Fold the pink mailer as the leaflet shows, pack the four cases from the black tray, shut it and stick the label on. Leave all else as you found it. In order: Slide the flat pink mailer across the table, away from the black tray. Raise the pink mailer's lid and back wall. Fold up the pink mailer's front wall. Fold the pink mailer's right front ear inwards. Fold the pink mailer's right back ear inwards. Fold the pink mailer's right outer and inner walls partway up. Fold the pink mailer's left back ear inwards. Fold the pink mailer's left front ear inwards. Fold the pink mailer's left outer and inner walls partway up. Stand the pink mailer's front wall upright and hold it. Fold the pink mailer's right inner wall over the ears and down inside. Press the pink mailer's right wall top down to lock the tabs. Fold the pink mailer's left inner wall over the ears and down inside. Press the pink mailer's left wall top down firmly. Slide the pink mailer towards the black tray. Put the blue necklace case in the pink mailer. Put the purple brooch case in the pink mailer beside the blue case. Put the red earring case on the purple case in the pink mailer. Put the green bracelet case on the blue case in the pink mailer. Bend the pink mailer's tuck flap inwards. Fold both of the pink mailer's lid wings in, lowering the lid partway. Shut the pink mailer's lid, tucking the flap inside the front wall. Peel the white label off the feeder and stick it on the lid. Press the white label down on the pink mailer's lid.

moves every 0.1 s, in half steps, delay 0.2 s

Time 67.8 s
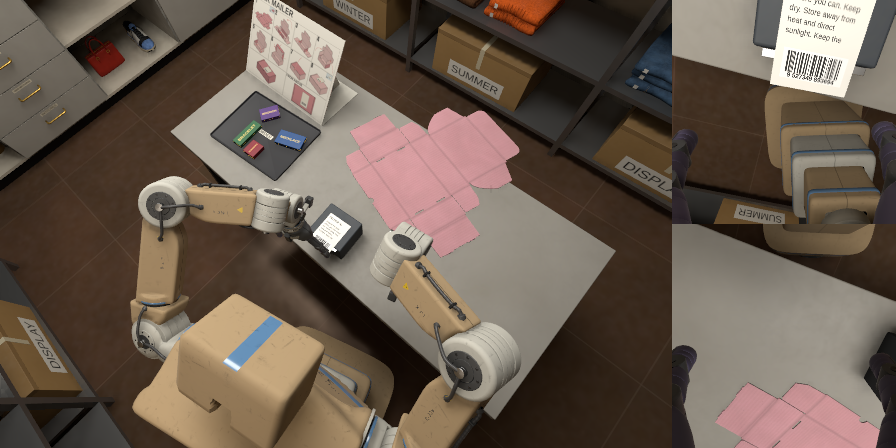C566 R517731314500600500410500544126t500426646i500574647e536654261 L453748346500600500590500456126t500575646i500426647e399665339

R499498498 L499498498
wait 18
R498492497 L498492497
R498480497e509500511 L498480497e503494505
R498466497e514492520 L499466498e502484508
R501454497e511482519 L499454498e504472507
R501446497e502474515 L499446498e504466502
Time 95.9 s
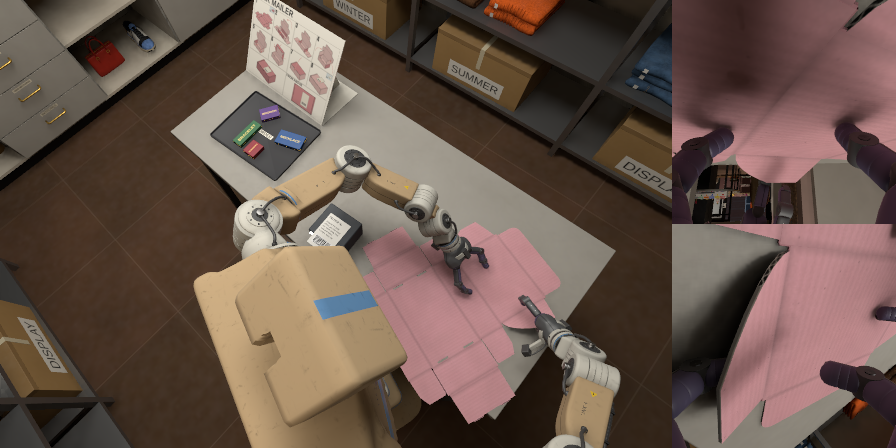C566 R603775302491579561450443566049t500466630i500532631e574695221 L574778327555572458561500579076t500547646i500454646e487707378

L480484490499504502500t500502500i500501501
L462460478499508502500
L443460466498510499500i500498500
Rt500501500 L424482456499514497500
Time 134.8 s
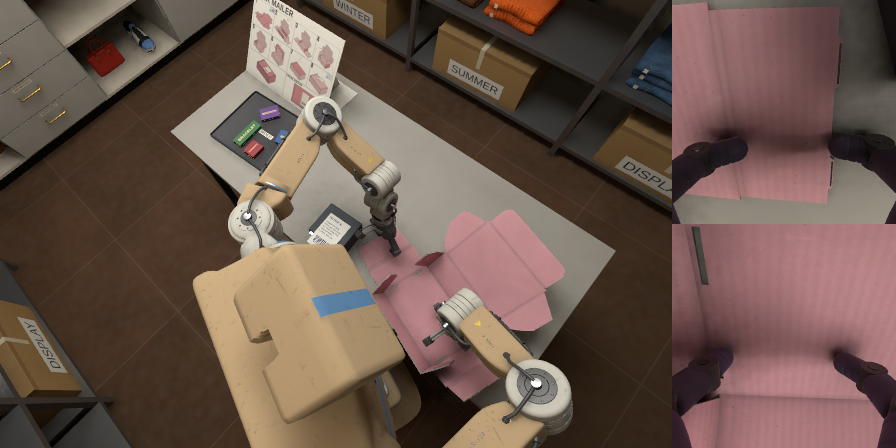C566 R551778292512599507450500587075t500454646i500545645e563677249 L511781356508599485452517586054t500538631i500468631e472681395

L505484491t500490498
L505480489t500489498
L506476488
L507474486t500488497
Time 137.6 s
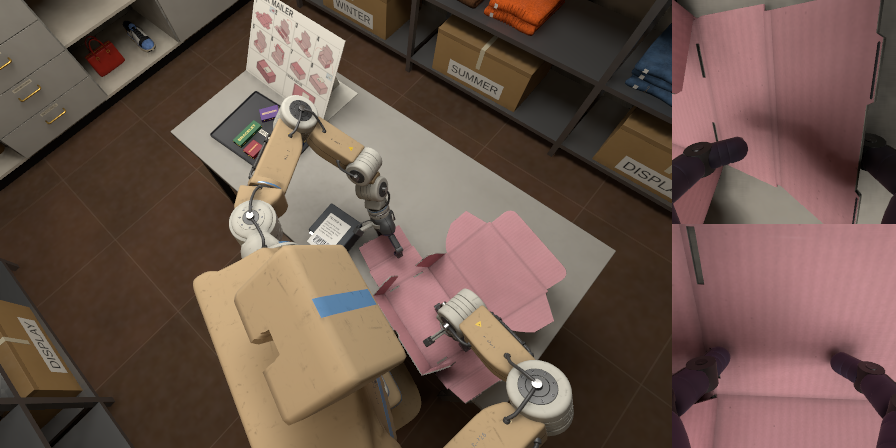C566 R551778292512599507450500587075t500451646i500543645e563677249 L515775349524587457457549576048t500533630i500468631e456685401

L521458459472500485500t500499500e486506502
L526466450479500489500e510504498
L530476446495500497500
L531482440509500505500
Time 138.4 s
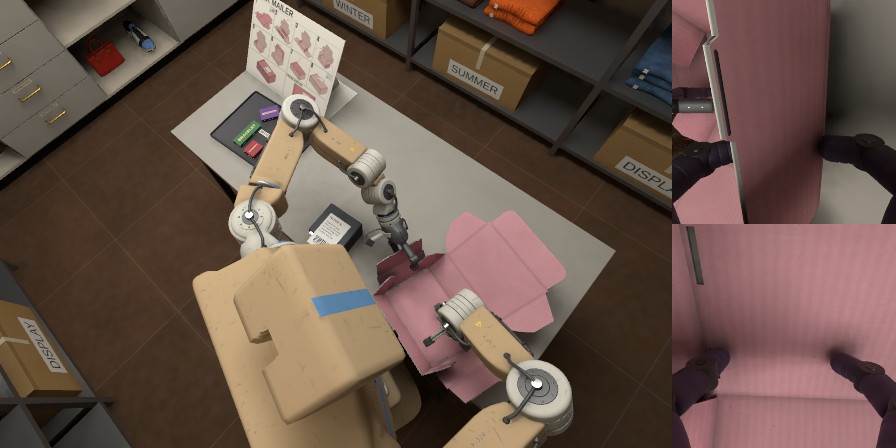C566 R551778292513599507450500587075t500451646i500543645e563677249 L525760331532576443463565566046t500530627i500468631e461684399

L499494497t500504503e533472483
L473478544505500503500t500505504e463472519
L456464576t500504502e421476536
L452454585e407472537
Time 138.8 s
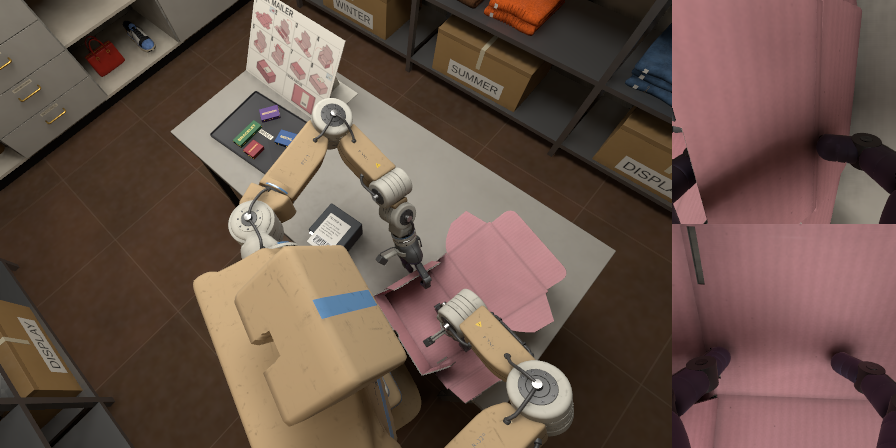C566 R551778292512599507450500587075t500452646i500543645e563677249 L529761324524586455458551575047t500531630i500468631e477679392

L454446580504500502500t500500499
L461444563507502504500t500498499
L473446527508518502500t500498498
L482448495507534499500
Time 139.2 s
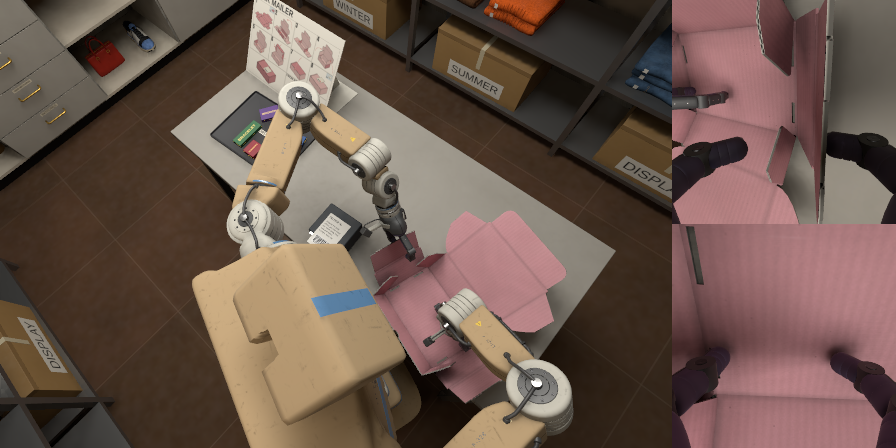C566 R551778292513599507450500587075t500451646i500543645e563677249 L519752341525587457458550576050t500535632i500468631e459672400

L487450477506542496500
L488454476506538496500
L490470484505524498500
L496488494
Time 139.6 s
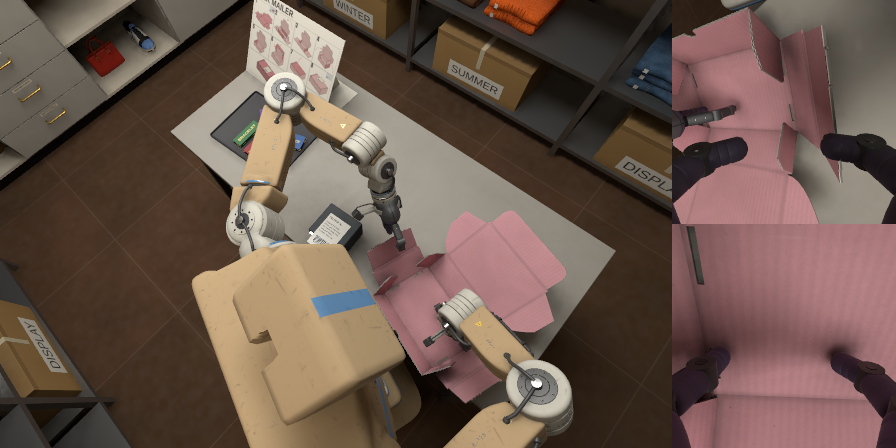C566 R551778292512599507450500587075t500451646i500543645e563677249 L515741343517589457475546585048t500533630i500468631e457666399

L499496497500502500500
hold
hold
R497510496
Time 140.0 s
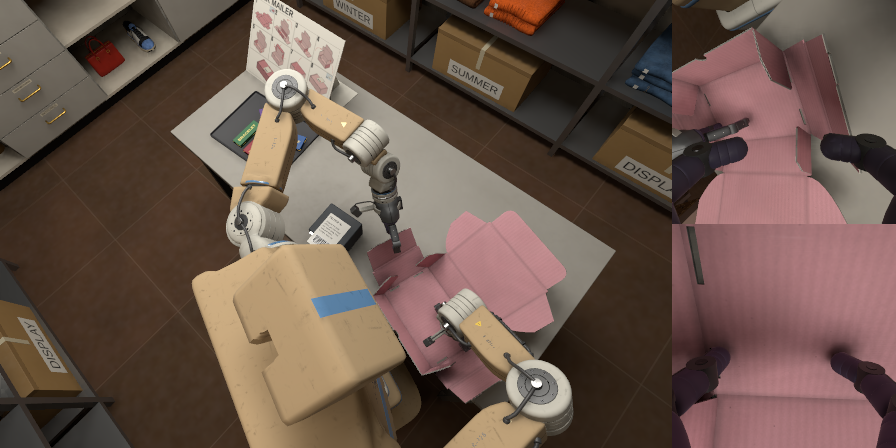C566 R551778292512599507450500587075t500451646i500543645e563677249 L514737341513589457485545588048t500533630i500468631e458663398

Re501514498 L501496498e498508499
Re504518497 Le496514498
Re504518497 L499496497e494518499
R498512495e504518497 Le496518498
Re504518497 L499498497e498516499
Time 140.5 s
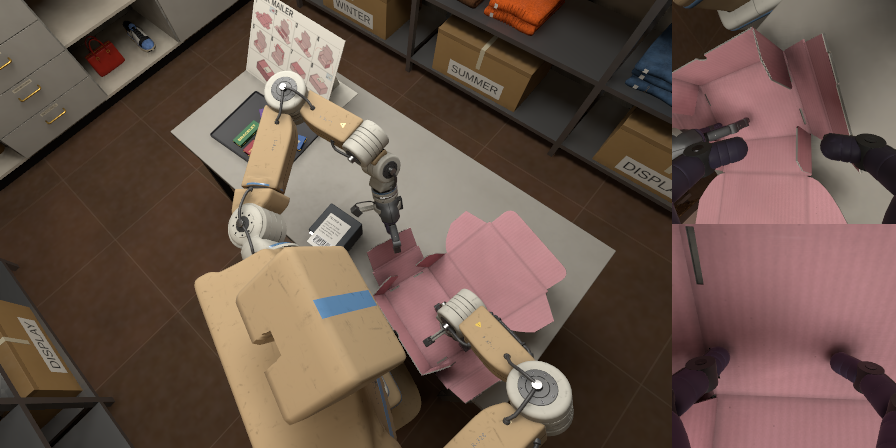C566 R551778292513599507450500587075t500451646i500543645e563678248 L514737341513589457485545588048t500533630i500468631e457665398

Re503518499 Le498514499
L499500497
hold
hold
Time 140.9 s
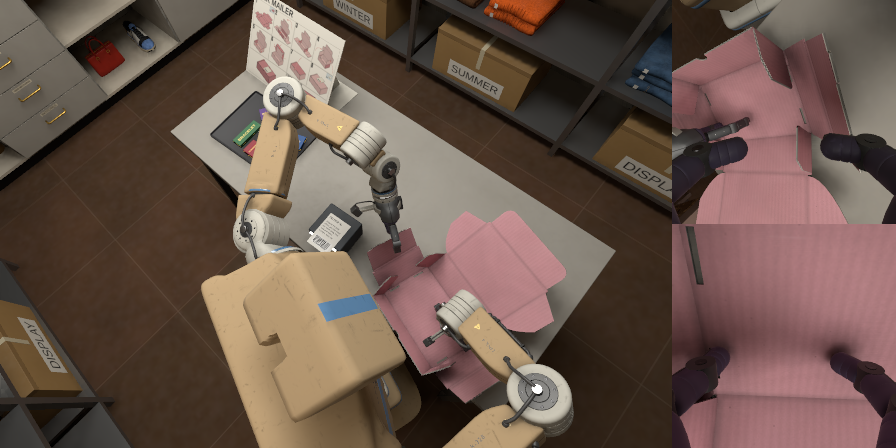C566 R551778292513599507450500587075t500451646i500543645e564679248 L514737341513589457485545588048t500533630i500468631e457668398

L499498497
hold
hold
L499506470502522492500t500502505i500490513
L500512444506544485500t500509514i500487516
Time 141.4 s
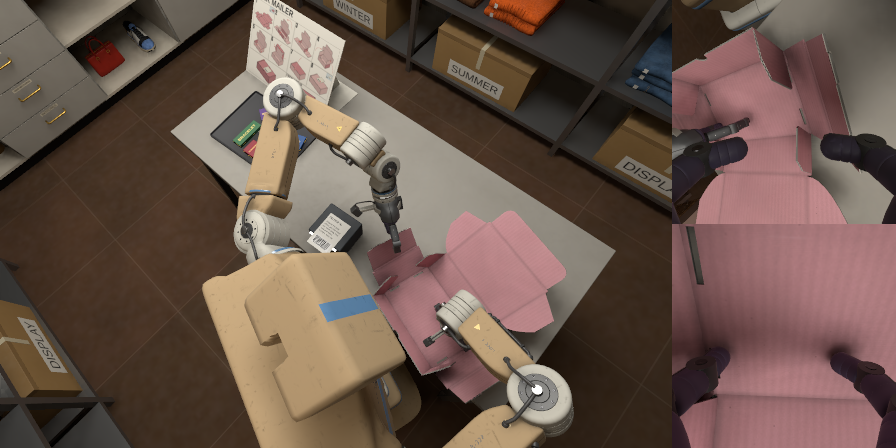C566 R551778292513599507450500587075t500451646i500543645e564680248 L514737341513589457485545588048t500533630i500468631e456668398

L498514434507552481500t500513515
L497514436507552481500i500495506
L497514436506552480500
L497516436506552480500t500502501
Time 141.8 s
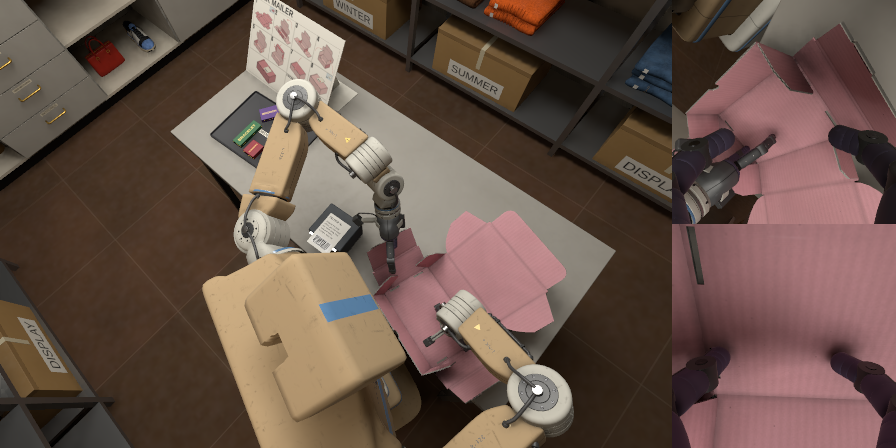C566 R551778292513599507450500587075t500451646i500543645e564680248 L513740331509590457517541590072t500543644i500455646e464668396

L498516434507554481500e560492466
L498514434507554481500e561490460
L499514436507552481500e560496459
L499518436505550482500e558498453
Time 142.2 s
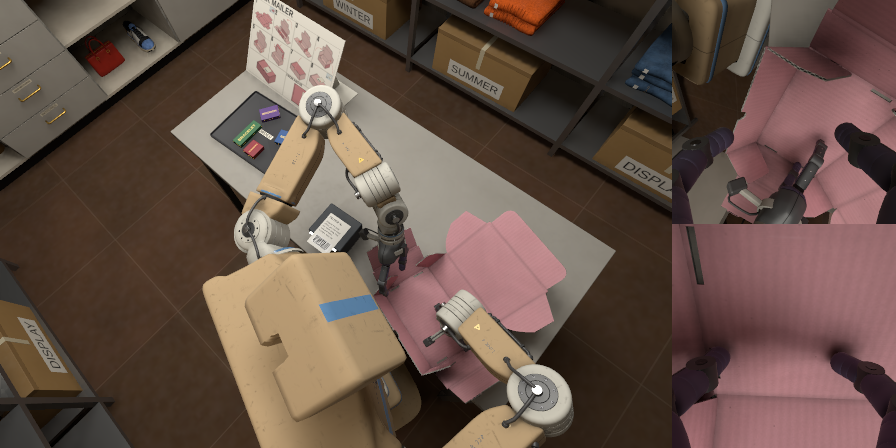C566 R551778292513599507450500587075t500451646i500543645e564680248 L513744317505591459556531577076t500547646i500454647e476667389

L502530440504542484500e556508452
L507546443505534487500e561526452
L512570450504520493500e561552455
L517588459e552566464
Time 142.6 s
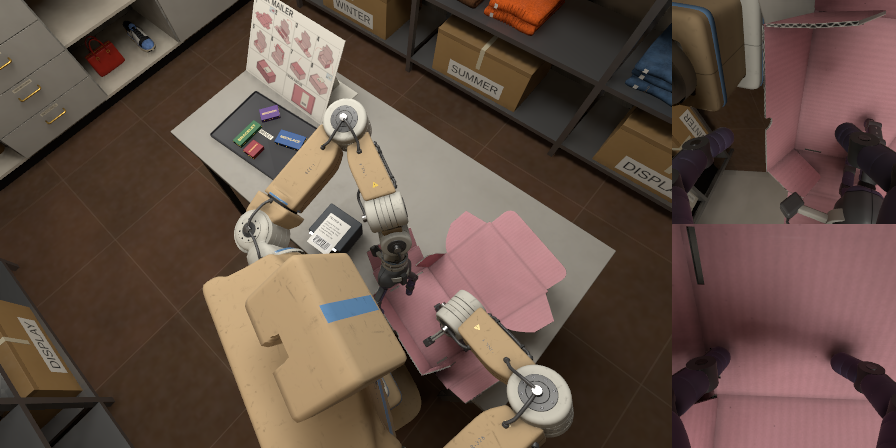C566 R551778292513599507450500587075t500451646i500543645e564680248 L513750304503592462583520553076t500547646i500454647e489666379

L514582478496500503500
L511562497495498506500
L515538510494498508500
L524518515495498509500
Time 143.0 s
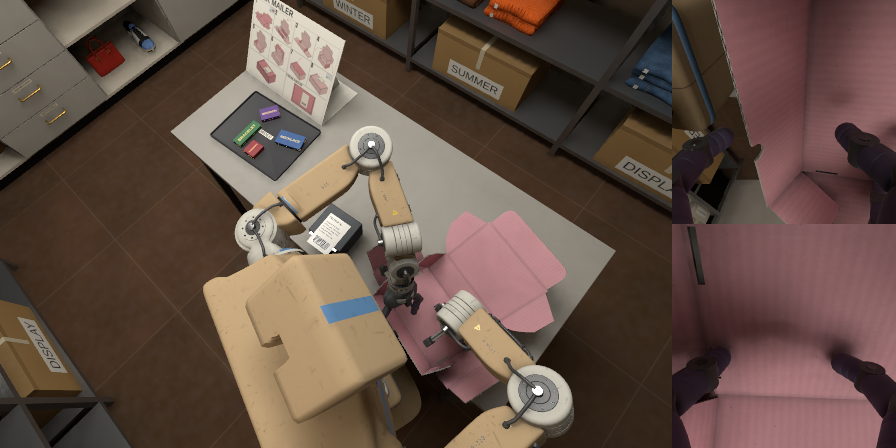C566 R551778292513599507450500587075t500452646i500543645e564680248 L516767297500592461586520547076t500547646i500454647e500679371

L528508516497500505500
L530506516499500502500
L532506516i500501499
L528510515
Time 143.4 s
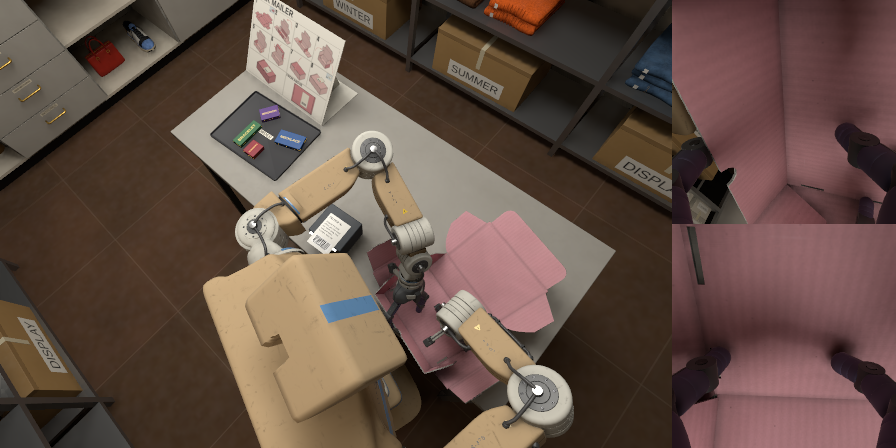C566 R551778292513599507450500587075t500452646i500543645e564680248 L522772300495591458584526547077t500547646i500453647e500684372

L518516509
L507520504i500503500
L502518501i500504501
L498520499i500505501
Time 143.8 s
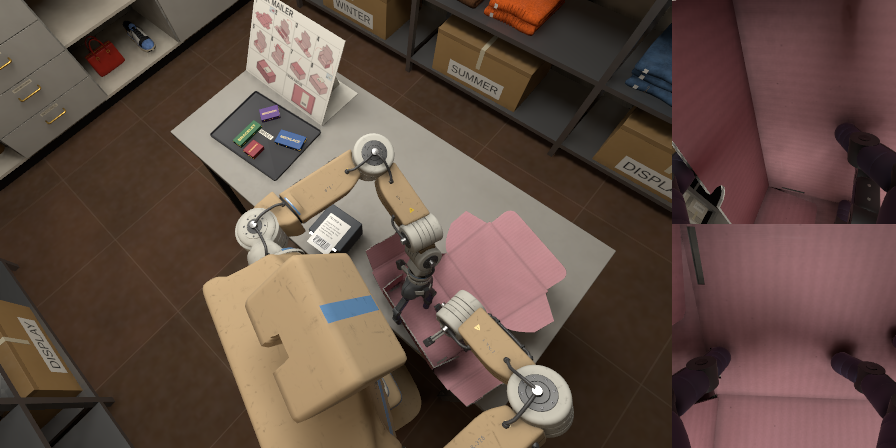C566 R551778292513599507450500587075t500452646i500543645e564680248 L527774303495591458584526547078t500546646i500451646e501686372

Lt500503501
Lt500505501i500506501
Lt500506502i500507501
Lt500507502
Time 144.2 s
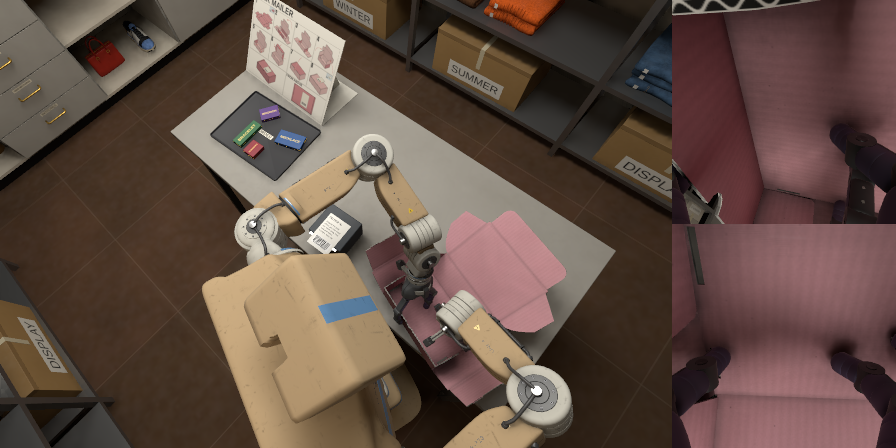C566 R551778292513599507450500587075t500451646i500543645e564680248 L527775303498591459585523548075t500542645i500451646e501686372

R497506496 Lt500508502i500508501
R497468496t500502500i500503502 Lt500509501i500508500
R498426495t500501500 Lt500510501i500508500
R503406490504492502500t500499500i500503501 Lt500511501i500509500
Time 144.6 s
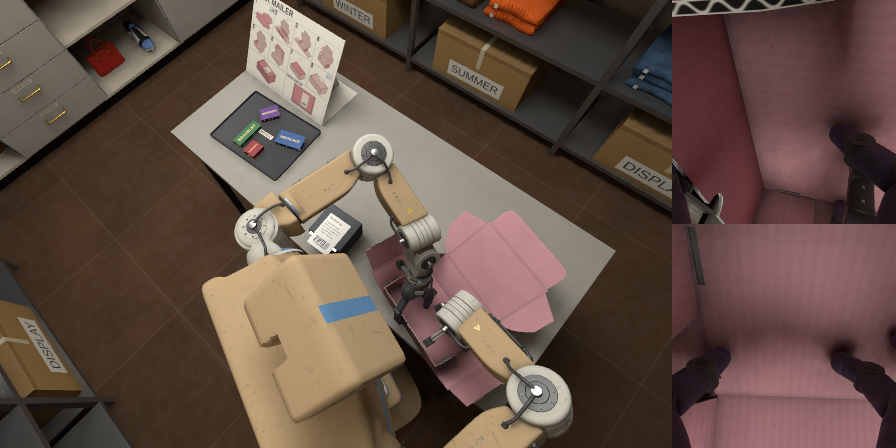C566 R551777292512599507450500587075t500452646i500544646e564680248 L527775303498591459585523548074t500542646i500452647e501686372

R509412482507484504500i500502500 Lt500512501
R516428472509476505500 Lt500512501
R521440468511470505500 Lt500512501
R522446466512468508500e527472408 Lt500513501i500508500
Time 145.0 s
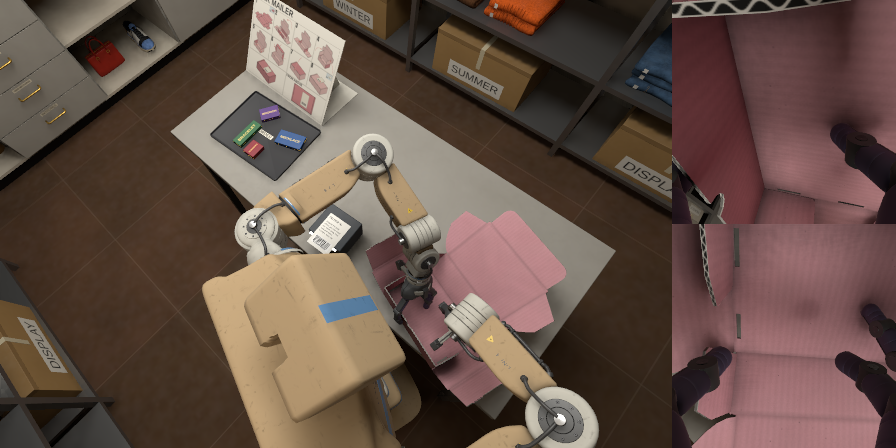C566 R552759290510599511444496582078t500452646i500547647e566669240 L527775303498591459585523548074t500543646i500453647e501686372

R523448464513466509500e520474405
R523448464514466507500e515484404 Lt500514501i500509500
R522448466514466507500e511492409 Lt500511501i500506500
R524454467514466507500 Lt500501501i500509500
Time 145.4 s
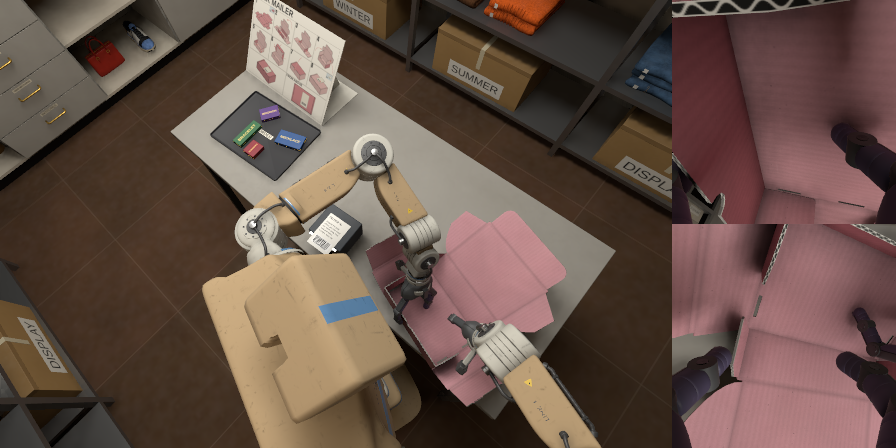C566 R557747283501597522426486565079t500452646i500548647e571662221 L527775303498591459585523548074t500544646i500454647e500686372

R524464467515466506500 Lt500496500i500514499
R525484468517466502500 Lt500493500i500518499
R526498471518466500500 Lt500497500i500515499
R526506471516466499500 L494516499t500500501i500511500
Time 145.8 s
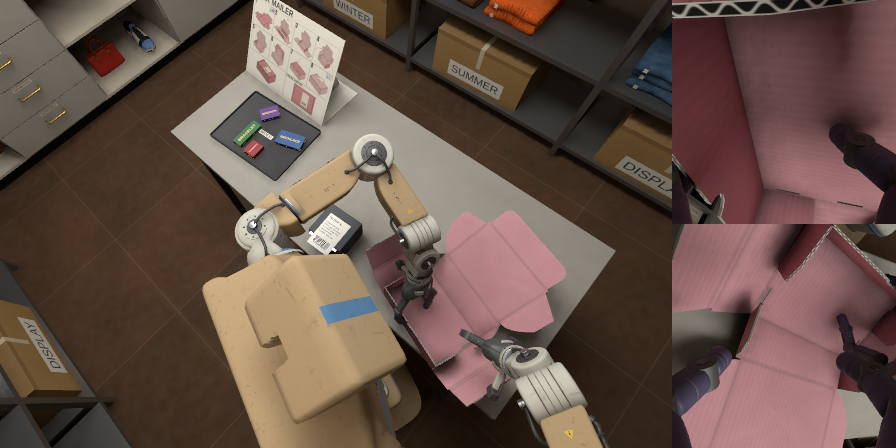C566 R562739276490594532413476543079t500452646i500548647e573661202 L527775303498591460585523548072t500542645i500453647e500686372

R527506473517466498500 Lt500502501i500509500
R527508473519468498500 Lt500503501i500507500
R526508475519468498500 Lt500504501i500506500
R527508473519466498500 Lt500505501i500505500
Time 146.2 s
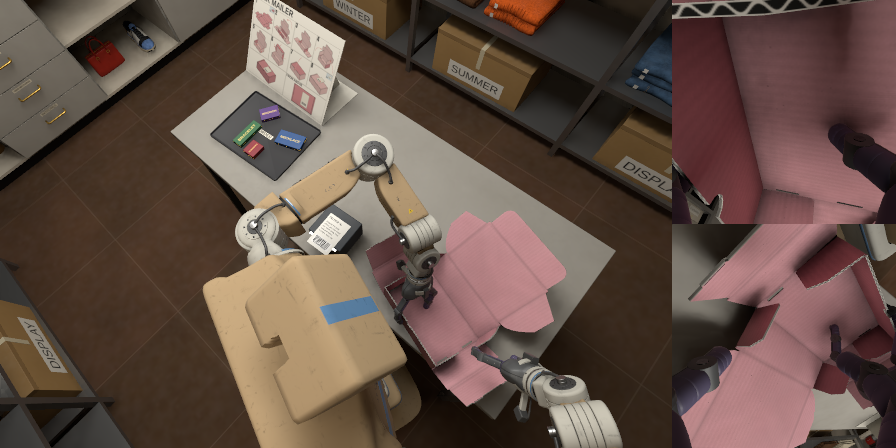C566 R568740270481589541405473516079t500452646i500548647e573667189 L528775303498591459585523548073t500541645i500452647e500686372

R527508473519466498500 Lt500506501i500504500
R526508475517468498500
R526508475517468498500 Li500504500
R526506475519466498500
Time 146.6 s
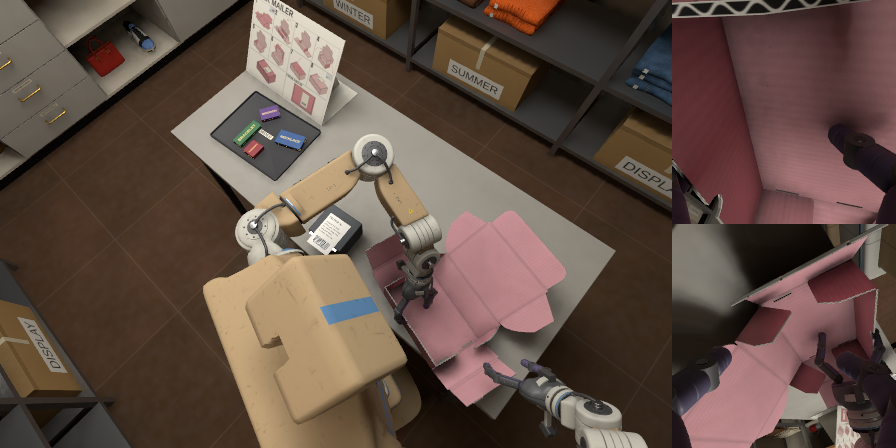C566 R574742265471583547404473488079t500452646i500548647e572672181 L528775303498591460585523548074t500541645i500451646e500686372

R526506475519466498500 Lt500507501
R526508475519466498500e506496519 Li500504500
R526508475517466498500
R525508477517468498500 Li500503500
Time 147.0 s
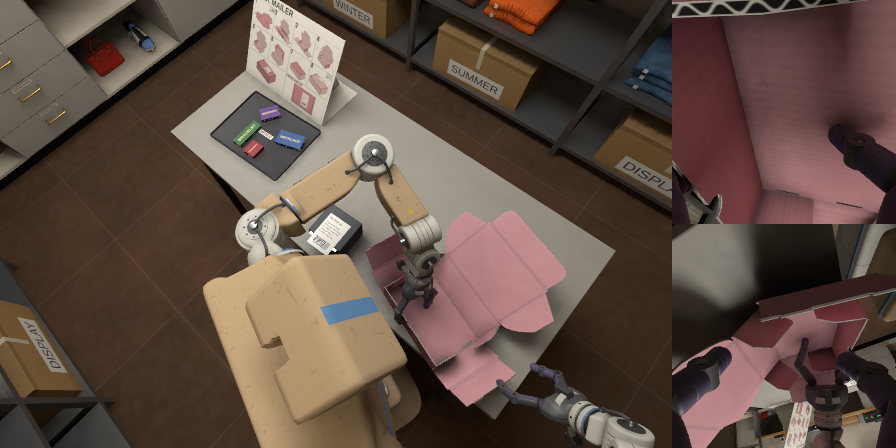C566 R580744259459577550411477461079t500452646i500548647e573675181 L528775303498591460585523548074t500541645i500451646e500686372

R523516481516470499500
R520546492512480499500
R512576506505490498500
R509592514
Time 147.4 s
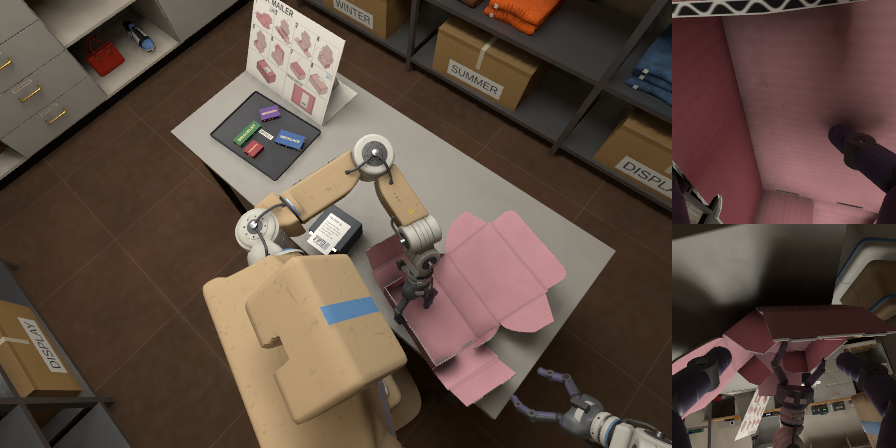C566 R586747254448571548422484440079t500452646i500548647e575674188 L528775303498591460585523548074t500541645i500451646e500686372

R506596523
R494580546
R484560566
R486530549
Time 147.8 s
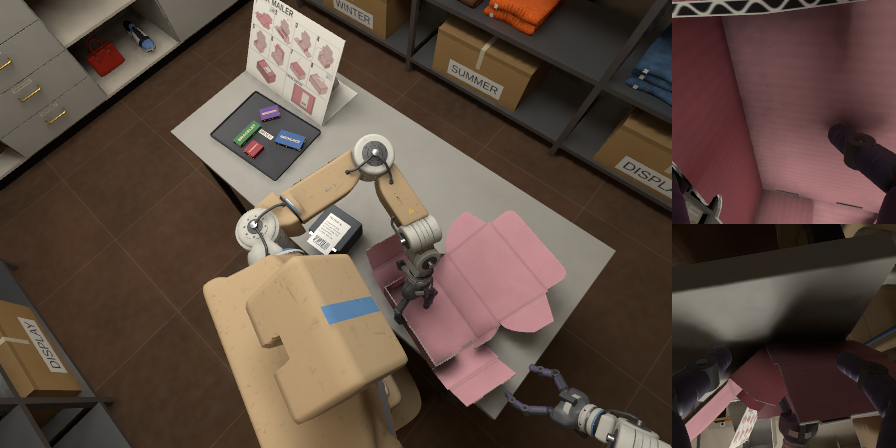C566 R588767258446570547424484437079t500452646i500548647e578685197 L528775303498591460585523548074t500541645i500451646e500686372

hold
hold
R500496500
hold
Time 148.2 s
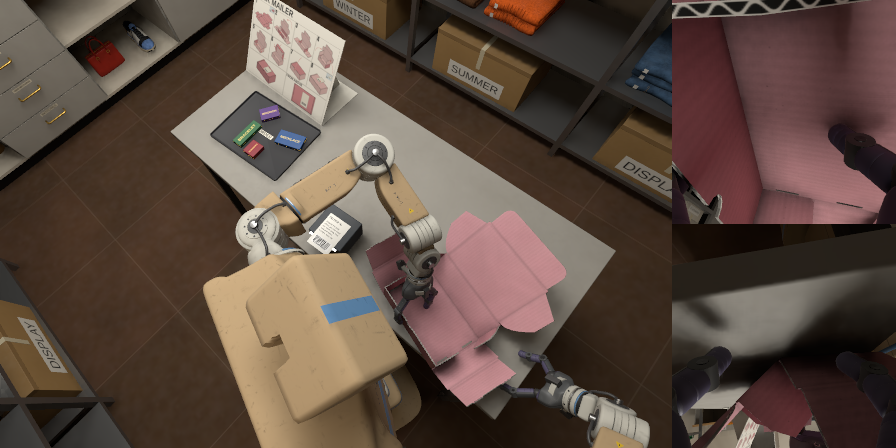C566 R586773266447570547424485437079t500452646i500548647e578692204 L528775303498591459585523548074t500541645i500451646e500686372

hold
R497498501t500505498i500495499
hold
Rt500504497i500495497
Rt500502500i500497500
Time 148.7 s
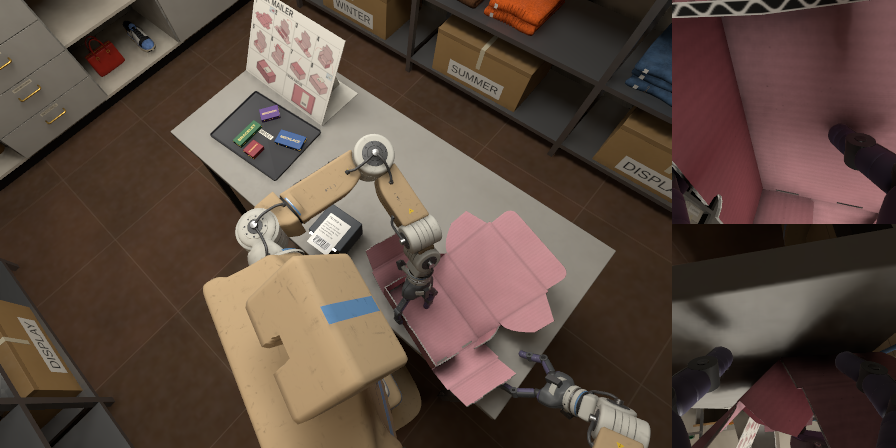C566 R586773266447570548424485437074t500455645i500546646e578692204 L528775303498591459585523548074t500541645i500451646e500686372

Rt500506500i500490499
Rt500502497i500498497
Rt500505499i500493500
Rt500510497i500487498
R496498503502498501500t500499499i500503499
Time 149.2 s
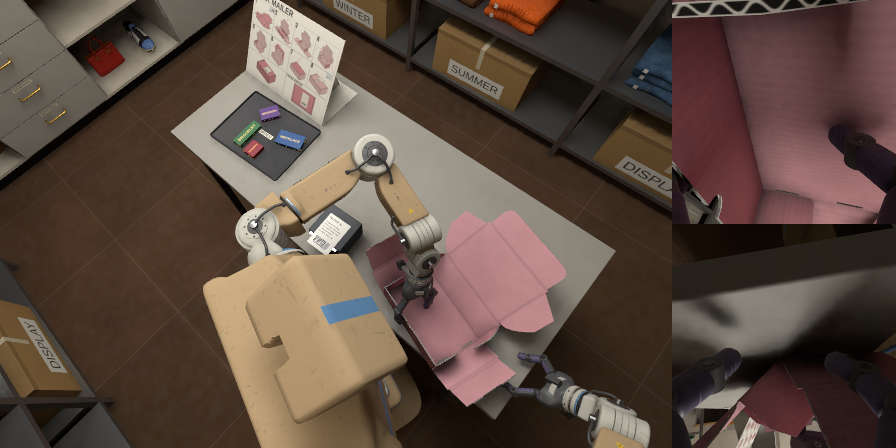C566 R586773266447570548424485437060t500461644i500537644e578692204 L528775303498591459585523548074t500541645i500451646e500686372

R488496519504494506500t500501499i500498498
R481496537505488512500t500503500i500495498
R478498547506486514500t500507499i500490497
R476498546505488516500t500495499i500507499
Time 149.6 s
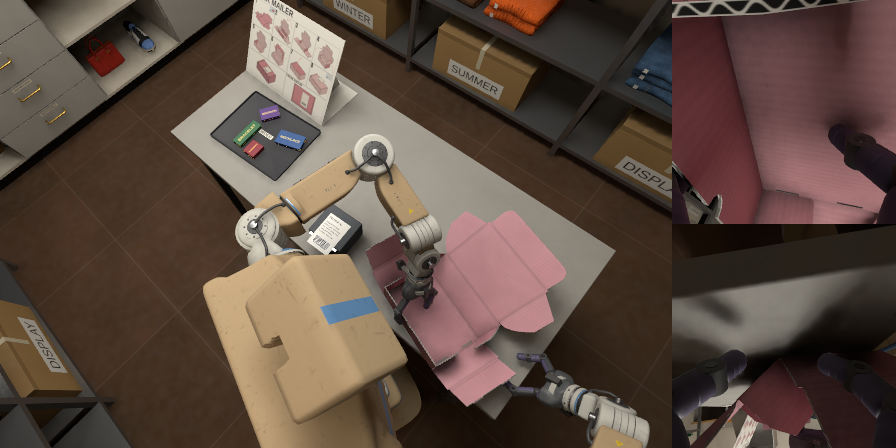C566 R585773268445568548425484436054t500463641i500534643e578693206 L528775303498591460585523548074t500541645i500451646e500686372

R476494537504496518500
R477490527502504519500
R477490522499508520500i500507500
R476490521498508521500i500505500
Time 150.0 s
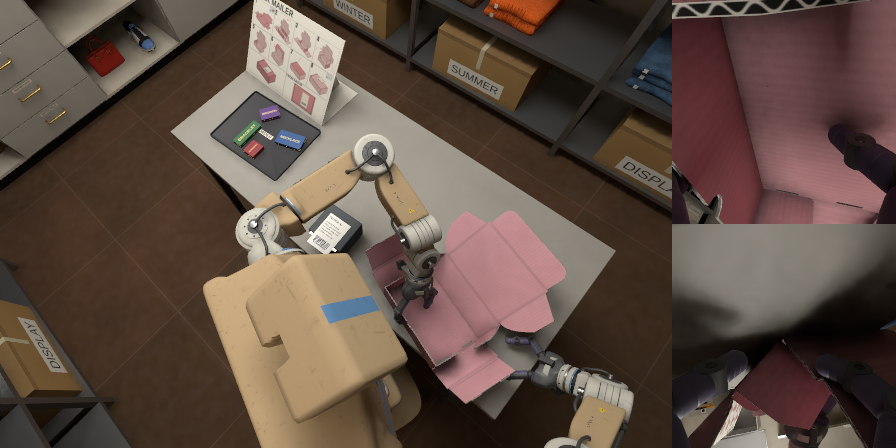C566 R581773277433559545433478429055t500463641i500534641e576699219 L528775303498591459585523548074t500541644i500451646e500686372

R468488524504504527500
R457488523506496532500
R453484512501494530500
R454480501493496526500
